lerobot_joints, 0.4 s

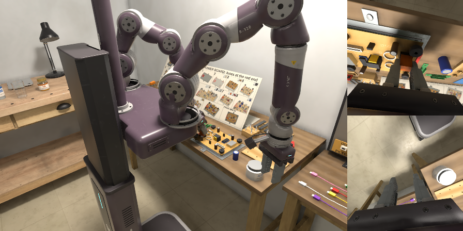R joints 52 36 15 125 -7 6 -27, 236 -421 155, -2 1 -100, 31 95 0, 38. L joints -37 20 86 69 43 -25 -7, 371 35 52, 48 0 -88, 0 100 0, 25. Torso joints 799. Base. Camera -324 -693 678, 51 72 -47, 80 -60 -5
{"right_j1.pos": 52.1, "right_j2.pos": 35.6, "right_j3.pos": 14.7, "right_j4.pos": 124.8, "right_j5.pos": -7.0, "right_j6.pos": 6.0, "right_j7.pos": -27.4, "right_grip.pos": 40, "left_j1.pos": -37.0, "left_j2.pos": 20.1, "left_j3.pos": 85.9, "left_j4.pos": 69.1, "left_j5.pos": 43.5, "left_j6.pos": -25.0, "left_j7.pos": -7.2, "left_grip.pos": 26, "t1.pos": 799.2, "forward.pos": 0.0, "left.pos": 0.0, "turn_left.pos": 0.0}

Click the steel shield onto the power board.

{"right_j1.pos": 52.1, "right_j2.pos": 35.7, "right_j3.pos": 14.6, "right_j4.pos": 124.7, "right_j5.pos": -6.9, "right_j6.pos": 6.1, "right_j7.pos": -27.5, "right_grip.pos": 40, "left_j1.pos": -37.0, "left_j2.pos": 22.9, "left_j3.pos": 86.1, "left_j4.pos": 66.6, "left_j5.pos": 42.9, "left_j6.pos": -25.1, "left_j7.pos": -6.5, "left_grip.pos": 0, "t1.pos": 798.7, "forward.pos": 0.0, "left.pos": 0.0, "turn_left.pos": 0.0}
